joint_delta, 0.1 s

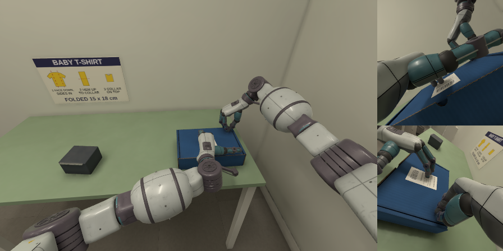R joints 94 30 -45 50 88 -85 -70, 913 -280 875, 0 0 -100, 19 98 0, 0, tips 20 51 152, 30 63 154, 5 62 153. L joints 78 15 -76 97 150 75 -97, 820 -136 853, 71 -1 -70, -70 0 -71, 38, tips 156 -24 52, 29 -80 155, 5 -84 156. Torso joints 413. Base. Head -5 35. Camera 230 -7 1382, 82 -7 -57, -9 -100 0

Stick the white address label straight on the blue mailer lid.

R497497500493500503494500t503512495i500491496m500498499 L491501498515496513495497t500500500i500504499m500501500 B500500500
